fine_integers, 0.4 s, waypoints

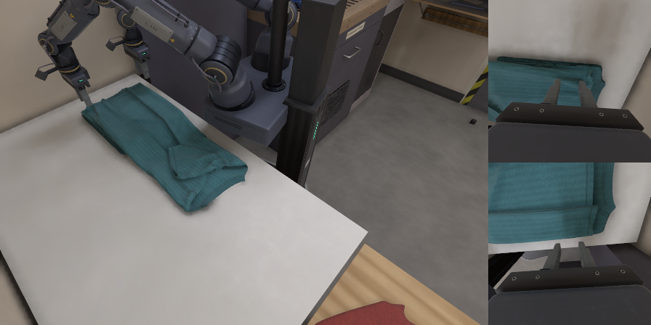R 480 168 131, 1 -1 -100, 98 -21 1, 34. L 532 410 128, 1 0 -100, 98 -21 1, 36. Base. Camera -405 841 756, 34 -57 -75, -85 -52 0
48027,16813,13056,24334,19633,-32,3437,53182,40989,12820,24401,19635,113,3580,0,0,0

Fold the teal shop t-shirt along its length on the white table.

52864,16092,9068,24873,20057,-726,3437,57732,39972,9130,24968,20095,-801,3280,16,-1,1
